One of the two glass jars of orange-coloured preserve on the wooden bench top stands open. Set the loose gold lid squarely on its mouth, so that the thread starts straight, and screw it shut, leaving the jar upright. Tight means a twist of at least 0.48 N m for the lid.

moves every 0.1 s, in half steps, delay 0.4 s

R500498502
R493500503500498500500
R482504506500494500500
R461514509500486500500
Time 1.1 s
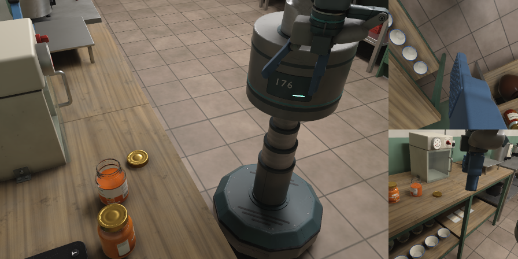C540 R567603406500600501593500462090e583473472

R440522513500478498500
R414532517502470499500
R393540520502462499500
R382544522502458499500
R379546525502458499500
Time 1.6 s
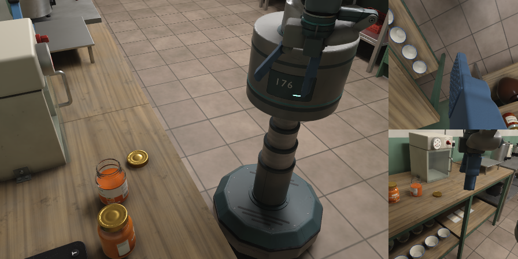C540 R562606407501600501595500469090e581473471

R377546525502458499500
R378546523502456499500
R380546523502456499500
R380546523502456499490
R380546523500456500500
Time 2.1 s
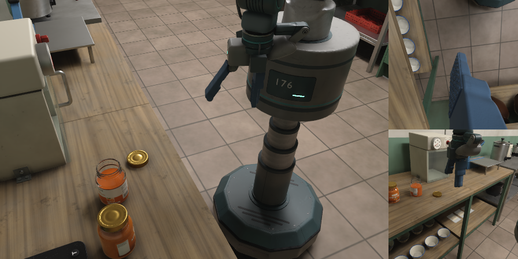C540 R534617412504600503600496502090e566480464

R380546521500456498500
R380548521502458499500
R380548521502458499500
R386556521500456498500
R397566519500456498500
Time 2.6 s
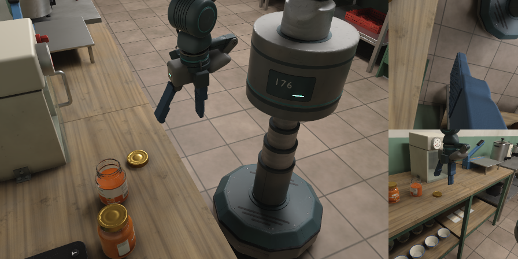C540 R503629418505600506591493540081e545492459

R421576514500460498500
R449580509500466498500
R476566505500476500500
R493546503500484500500
R502522500500490502500
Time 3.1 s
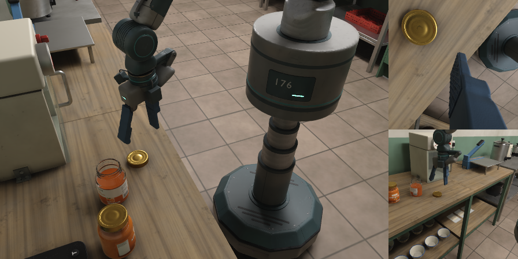C540 R474644423507599509569489571080e524510457

hold
hold
hold
R502498500
hold
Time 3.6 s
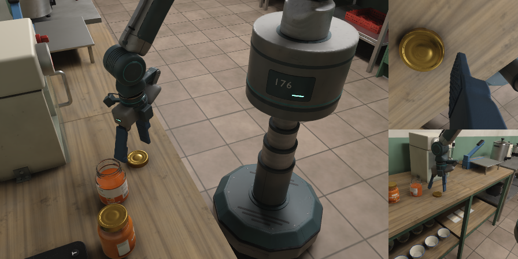C540 R469658423507599510556487582080e517524455

hold
R504494501
hold
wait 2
R504508499
R505518495499500498500
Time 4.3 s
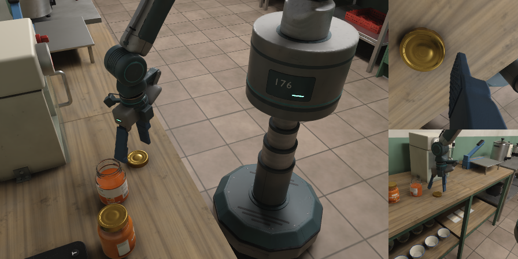C540 R469657423507599510556488582080e517524455

R506532493
R501536494
R502530499
R499514498
R500504498
hold
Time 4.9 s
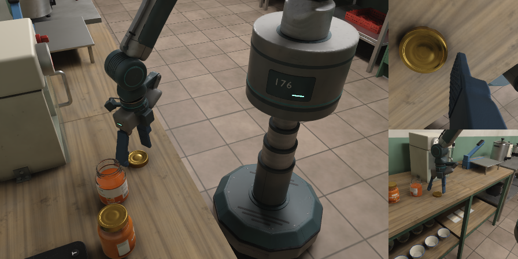C540 R469661422508599510556488582080e516527454

hold
R501496502500500502460
R501496502500500502460
R502496500500500500460
R504496501500500500460
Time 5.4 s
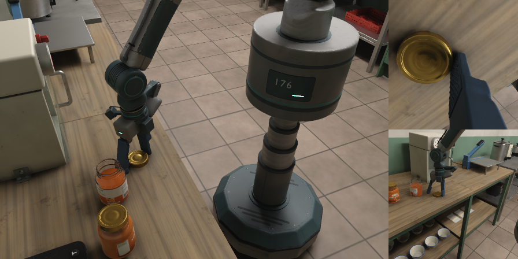C540 R469666422508599510556488582080e515531453

R502498500500500500490
R501498502500500500490
R502496500500500500490
hold
hold
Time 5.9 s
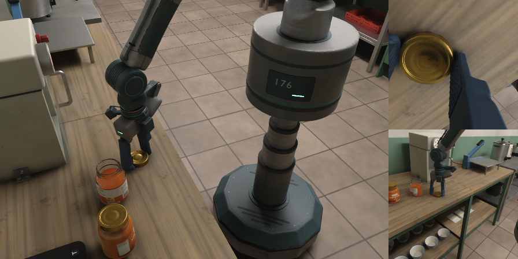C540 R469666422507599510556488582060e515530453

hold
hold
R501486502
R501470502
R502442500498500501500
R502420500497500503500
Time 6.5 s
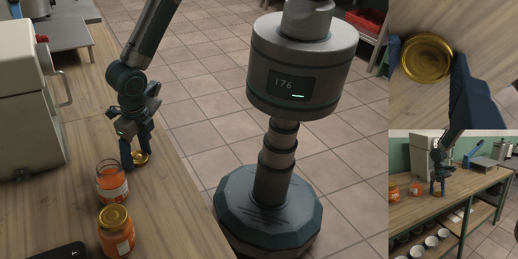C540 R469666422507599510556488582059e515530453

R500400498495500503500
R500394492495500503500
R495396476495500503500
R491404461
R485420439498500501500
